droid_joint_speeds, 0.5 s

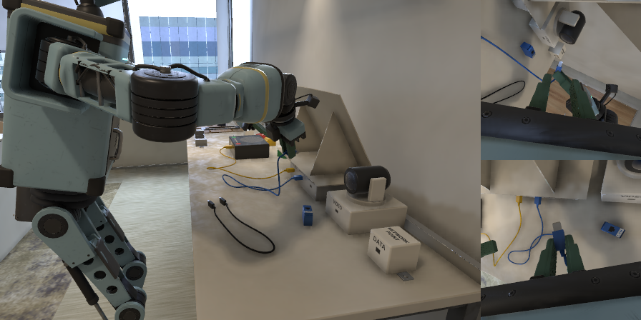R joints 86 59 -74 101 -95 60 -154, 542 -269 182, 35 38 -85, 27 -92 -30, 15. L joints 84 14 -82 89 58 -27 -71, 532 -155 223, 37 -84 -40, 24 -33 91, 30. Torso joints 489. Base. Camera 199 -992 417, 26 91 -31, 96 -28 -1

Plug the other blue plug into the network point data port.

[-0.10, 0.12, -0.13, -0.05, -0.79, 0.03, 0.62, 1.00, 0.00, 0.10, 0.03, 0.14, -0.03, -0.04, 0.05, 0.73, 0.000, 0.000, 0.000, 0.000]
